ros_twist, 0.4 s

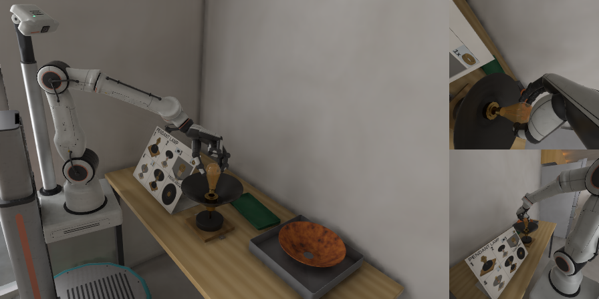R 518 -252 280, -1 -57 -82, 100 -2 0, 53, tips 21 28 177, 34 101 178, 9 103 178, -14 61 79, -31 59 72. Camera -58 -1252 905, 48 77 -42, 86 -50 8

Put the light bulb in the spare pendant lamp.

twist: {linear: {x: 0.001, y: -0.002, z: -0.010}, angular: {x: 0.01, y: 0.02, z: 0.00}}
gripper: {position: 0.038}
thumb: {thumb_x: 0.000, thumb_y: 0.000, thumb_z: 0.000}
index: {index_x: 0.000, index_y: 0.000, index_z: 0.000}
middle: {middle_x: 0.000, middle_y: 0.000, middle_z: 0.000}
ring: {ring_x: 0.000, ring_y: 0.000, ring_z: 0.000}
little: {little_x: 0.000, little_y: 0.000, little_z: 0.000}
